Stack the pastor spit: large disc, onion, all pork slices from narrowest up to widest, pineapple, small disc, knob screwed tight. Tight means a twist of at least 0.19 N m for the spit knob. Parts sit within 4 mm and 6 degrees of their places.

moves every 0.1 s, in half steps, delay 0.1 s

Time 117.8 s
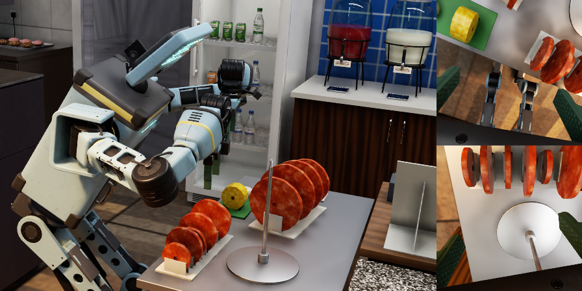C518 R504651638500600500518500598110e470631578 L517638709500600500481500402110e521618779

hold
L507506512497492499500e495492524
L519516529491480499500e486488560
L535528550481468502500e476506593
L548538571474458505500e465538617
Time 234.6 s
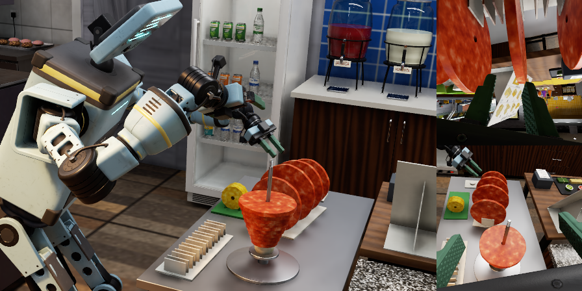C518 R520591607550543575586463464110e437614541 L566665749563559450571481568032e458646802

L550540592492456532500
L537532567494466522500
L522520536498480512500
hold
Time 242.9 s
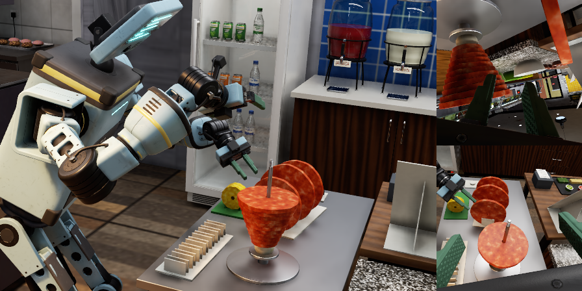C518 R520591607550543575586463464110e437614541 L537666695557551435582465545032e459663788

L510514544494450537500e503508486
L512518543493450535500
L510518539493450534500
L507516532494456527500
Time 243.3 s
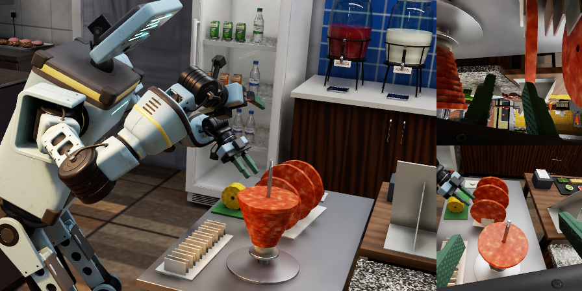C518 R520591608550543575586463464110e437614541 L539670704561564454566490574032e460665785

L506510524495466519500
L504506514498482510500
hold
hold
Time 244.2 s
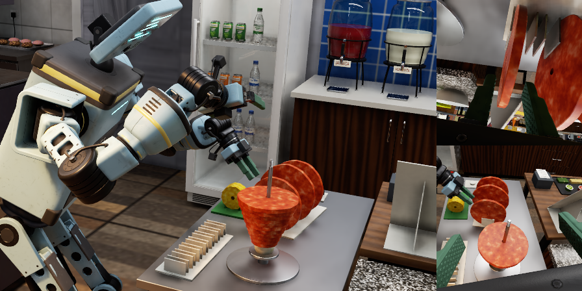C518 R520591607550543575586463464110e437614541 L542674708561571464550500586032e461667780

L526530485500498500500
L521522489
L510512493500500500500
hold
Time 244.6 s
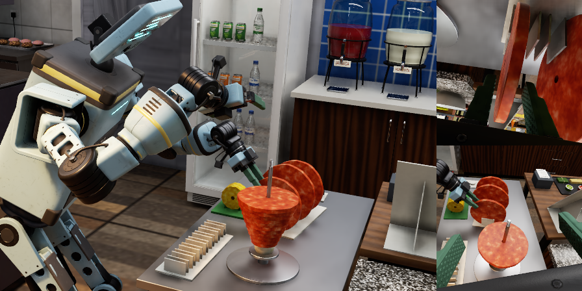C518 R520591607550543575586463464110e437614541 L548680705561571465550500587032e462669776

hold
L501500502500500500468
hold
hold
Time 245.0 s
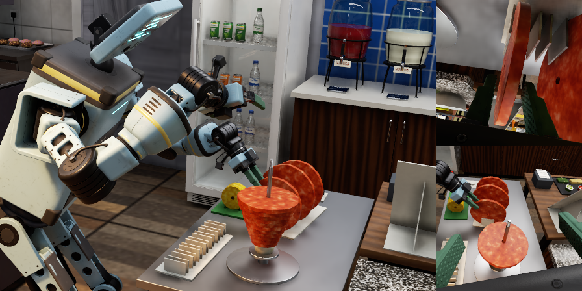C518 R520591607550543575586463464110e437614541 L548680705561571465550500587024e463669776

L500500500
hold
hold
L500472500
L500442500
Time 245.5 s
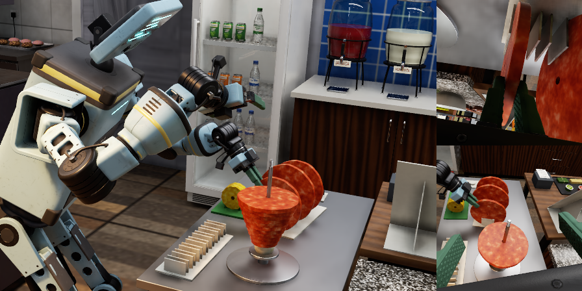C518 R520591607550543575586463464110e437614541 L548680705561571465550500587013e463669776

L504418498
L501416497499502494500
L499426487506516482500
L496438476509532470500
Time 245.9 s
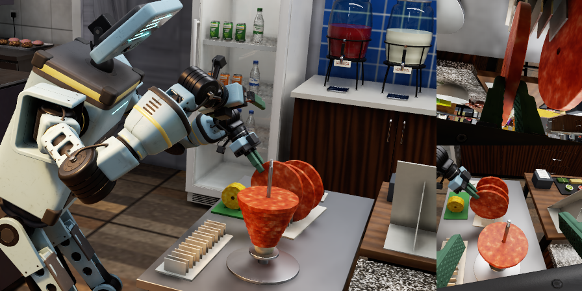C518 R520591607550543575586463464110e437614541 L548664705561570464552498585013e469664775

L494444461512540462500
L495442452516540456500
L494440446517540454500
L494440444517538454500
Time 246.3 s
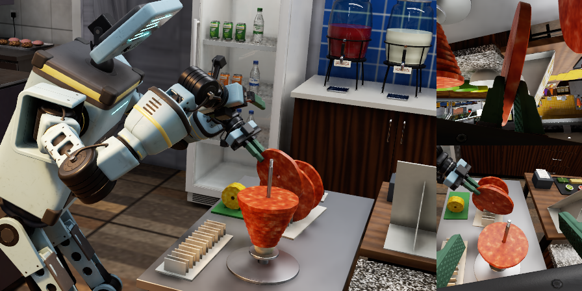C518 R520591608550543575586463464110e437614541 L547651696568556453570471565013e471659777

L495438443516538452500
L495436441516538452500
L494436440516536452500
L493436438515536452500
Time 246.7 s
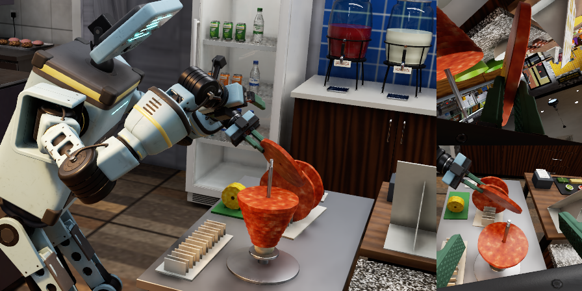C518 R520591608550543575586463464110e437614541 L546638683569539439569438538013e475655777

L493440438514536451500
L492442440513536449500
L488452442509534450500
L486464443509534449500
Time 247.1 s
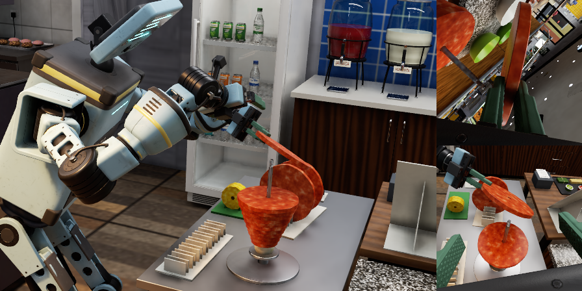C518 R520591607550543575586463464110e437614541 L544625669562523425548413513013e481649774

L480486443506532447500
L476506449504528448500
L474524459503520455500
L477526471502512464500
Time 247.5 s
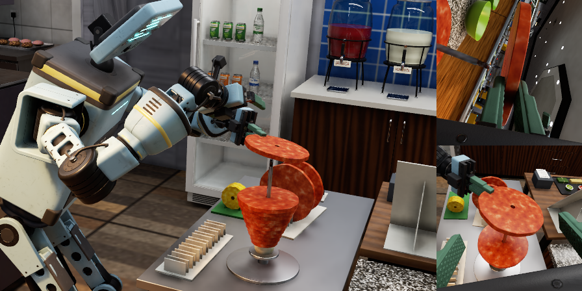C518 R520591607550543575586463464110e437614541 L540624657548506413513401500013e483645773

L487520484500506480500
L496506495
hold
L498496501497500499500
L500500500
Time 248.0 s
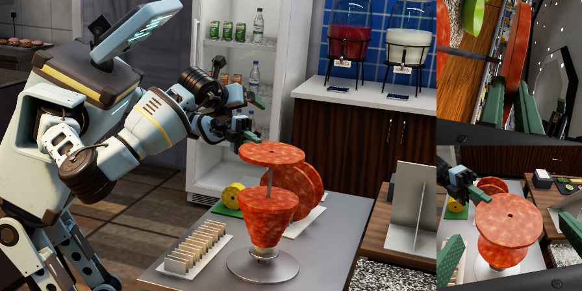C518 R520591607550543575586463464110e437614541 L537628654545502411501400499013e483648772

L500512500
L503524501
L503532501
L500538500497500499500
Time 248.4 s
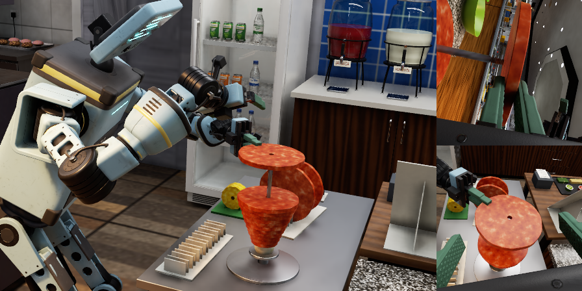C518 R520591607550543575586463464110e437614541 L538631654545501411500400499013e481650772

L498548501
L498558501
L500570500497500499500
L500574500
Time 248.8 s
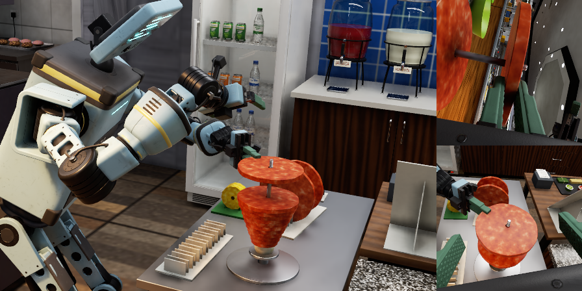C518 R520591607550543575586463464110e437614541 L538641654545501411500400499013e478654772

L498564501497500499500
L498544501500500500515
L500522500500500500507
hold
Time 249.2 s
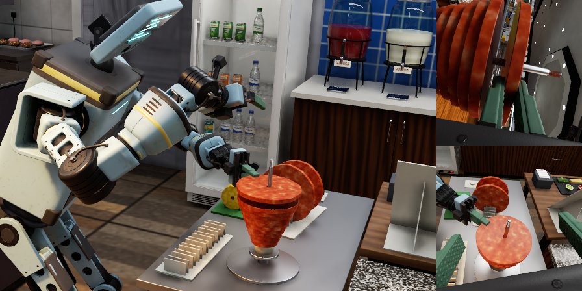C518 R520591607550543575586463464110e437614541 L538655654545500411500400500018e475659771

L500504500
hold
hold
hold
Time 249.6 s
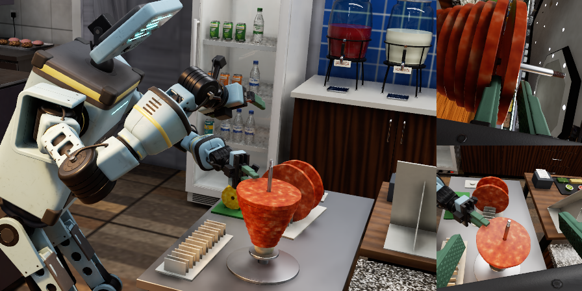C518 R520591607550543575586463464110e437614541 L538656654545500411500400500020e475659771

L490500522
L478500544499500503512
L478500555498496512500e462512544
L485508561499490524500
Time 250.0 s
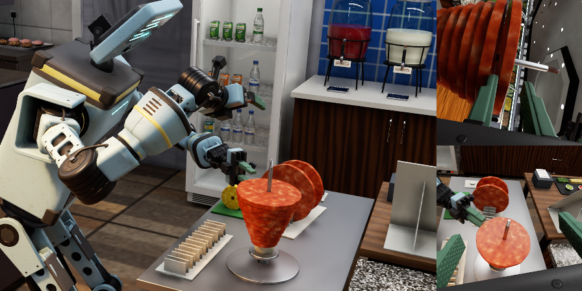C518 R520591607550543575586463464110e437614541 L535656660546501411502400500032e473659775

L500504572494482537500
L518508584491476550500
L527510595487470556500
L533508599484468555500
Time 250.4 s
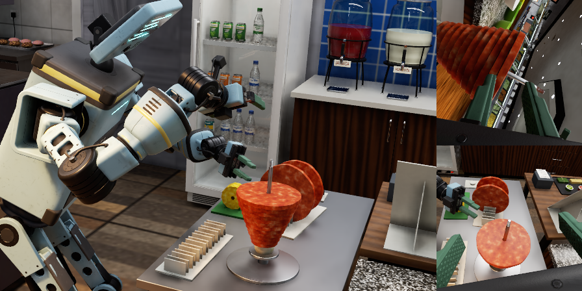C518 R520591607550543575586463464110e437614541 L536657677556512418532406508032e461665783

L534510601484468555500e470500526
L537510602484466555500e479490528
L537512602484466555500
L536512600484466555500
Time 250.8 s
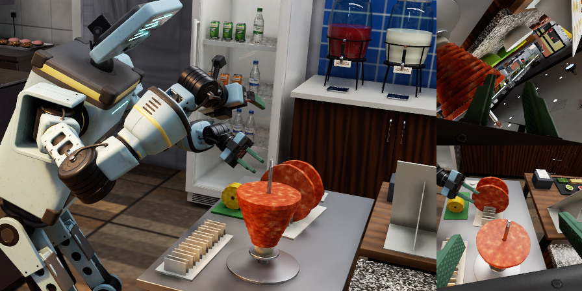C518 R520591607550543575586463464110e437614541 L544660699567529431563429531032e454665789

L535512602486466554500
L534514601485464552500
L536516600487462551500
L539520601487460551500
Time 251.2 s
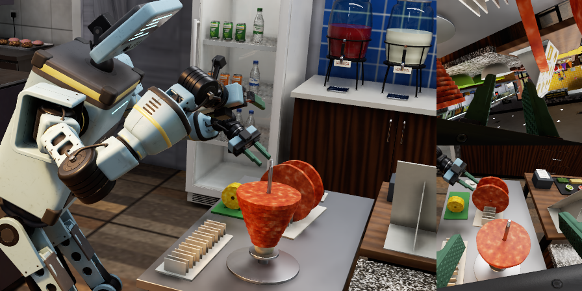C518 R520591608550543575586463464110e437614541 L551663722567549444574463556032e453661794

L541520602487458547500
L541522596488456542500
L539522581491460534500
L531518563495468524500
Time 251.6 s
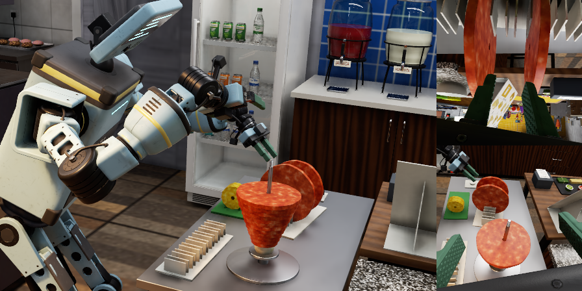C518 R520591608550543575586463464110e437614541 L560668743562566459560494580032e457656795

L517510534498482512500
hold
L500500500500498500500
hold
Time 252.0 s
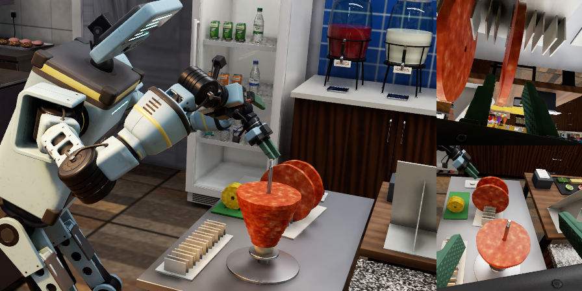C518 R520591607550543575586463464110e437614541 L563670749561571464551500586032e460655795

hold
L518520490
L533538481
L536540478
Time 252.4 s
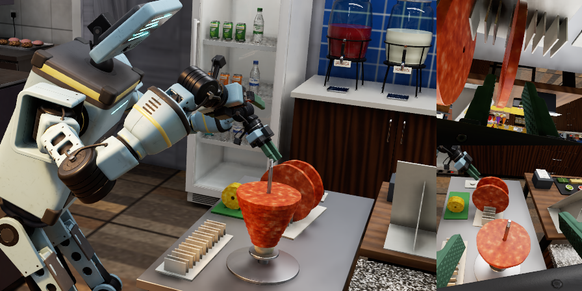C518 R520591608550543575586463464110e437614541 L565673748561571464550500586032e461655793

L532532482
L518520490
hold
hold
